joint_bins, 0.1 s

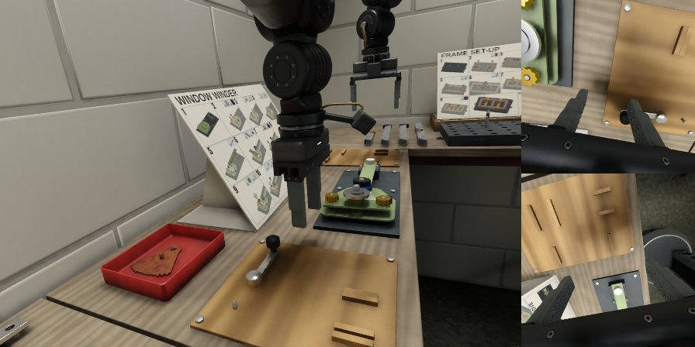R joints 122 42 -125 114 -69 17 -124, 484 -323 1033, 0 0 -100, -98 -20 0, 100. L joints 102 25 -114 120 -69 0 9, 443 179 930, 0 0 -100, -12 99 0, 56. Torso joints 756. Base. Camera 236 549 1126, 59 -75 -29, -80 -59 -11

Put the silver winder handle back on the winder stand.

128 128 128 128 128 128 128 232 126 133 129 125 126 129 155 131 128 128 128 128
